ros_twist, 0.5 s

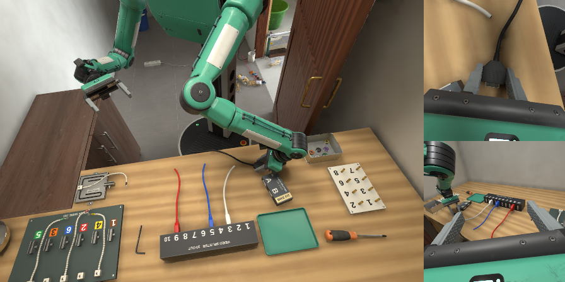R 539 -56 300, 31 94 -11, 95 -31 5, 110. L 384 459 17, 11 -49 -86, -97 -22 0, 39. Camera 850 552 830, -49 -33 -81, -48 87 -6

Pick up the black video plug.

right_twist: {linear: {x: 0.000, y: 0.001, z: 0.000}, angular: {x: 0.00, y: 0.00, z: 0.00}}
right_gripper: {position: 0.110}
left_twist: {linear: {x: 0.046, y: -0.084, z: 0.128}, angular: {x: 0.01, y: -0.01, z: -0.18}}
left_gripper: {position: 0.029}
